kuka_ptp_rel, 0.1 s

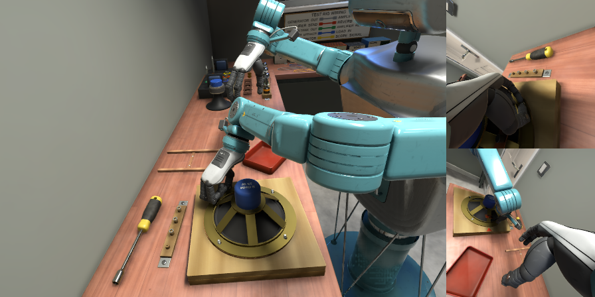R joints 123 50 -71 123 94 -83 43, 459 -136 1063, 0 0 -100, 83 56 0, 81, tips 15 -1 124, 21 94 126, 4 95 126. L joints 116 12 -104 93 69 -96 120, 580 72 877, 0 0 -100, -76 -65 0, 0, tips 17 -36 106, 20 -57 108, 7 -44 76. Torso joints 177. Base. Camera 575 529 1310, -3 -85 -53, -99 10 -10

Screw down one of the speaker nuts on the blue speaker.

R: GRIP(80.9)
L: SET_thumb({thumb_x -1.2, thumb_y -0.6, thumb_z -0.4})
L: SET_index({index_x 1.6, index_y 0.9, index_z 0.1})
